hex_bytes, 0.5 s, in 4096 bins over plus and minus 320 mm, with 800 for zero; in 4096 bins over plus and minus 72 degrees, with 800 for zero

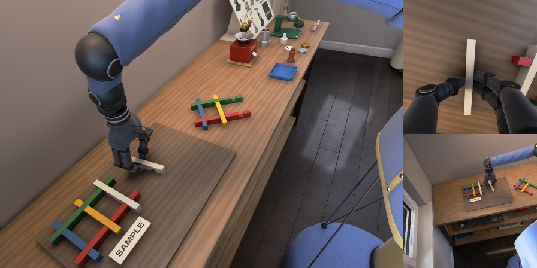R -247 551 446, -1 100 0, -39 0 -92, 15, tips 0 -21 177, 15 16 178, -15 16 178. Camera 590, -7 71 70, 100 9 0

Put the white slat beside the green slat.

800800800800800800FFF8008837C68007A37DB80079C7DA
